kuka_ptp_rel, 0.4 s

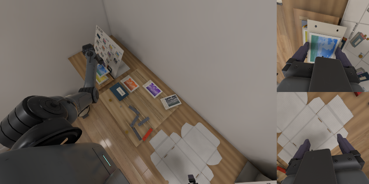R joints -42 3 13 136 -3 -78 31, 251 -356 132, 27 -20 -94, -56 -83 2, 94. L joints 16 23 49 68 21 -97 13, 335 704 114, 0 -1 -100, 100 -5 0, 91. Torso joints 577. Base. Head 47 66. Camera 201 43 867, 28 30 -91, 73 -68 0

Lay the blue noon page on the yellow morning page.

R: PTP_REL {A1 0.08, A2 0.18, A3 -0.15, A4 -0.04, A5 0.08, A6 -0.05, A7 0.15}
L: PTP_REL {A1 -2.92, A2 -1.73, A3 2.56, A4 4.24, A5 -0.02, A6 -1.89, A7 -1.69}
L: GRIP(82.0)
